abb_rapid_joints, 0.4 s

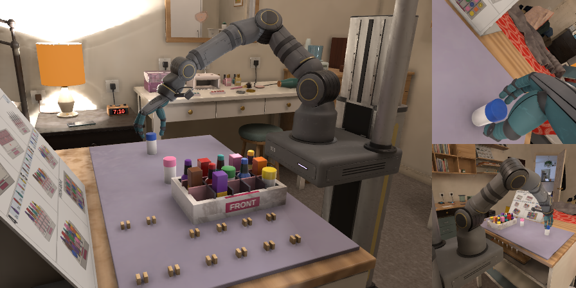R joints 71 44 61 102 -52 25 11, 544 -146 74, 0 0 -100, 100 3 0, 46, tips 12 10 105, 18 69 106, 4 68 105. Torso joints 470. Base. Camera 767 843 377, -38 -87 -32, -92 39 2
MoveAbsJ [70.6,44.2,61.4,102.0,-51.9,24.7,11.2], vmax, fine, tool0;
g_MoveTo 45.8;
Set_thumb [12.3,10.2,104.7];
Set_index [18.0,68.9,105.6];
Set_middle [3.7,68.4,105.4];
Set_torso [470.4];
Set_base [0.0,0.0,0.0];

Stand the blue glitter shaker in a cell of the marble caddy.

MoveAbsJ [70.5,44.2,61.2,102.1,-52.0,24.6,11.3], vmax, fine, tool0;
g_MoveTo 37.4;
Set_thumb [12.8,16.7,105.2];
Set_index [19.0,66.3,106.6];
Set_middle [3.2,65.4,105.9];
Set_base [0.0,-0.2,0.0];
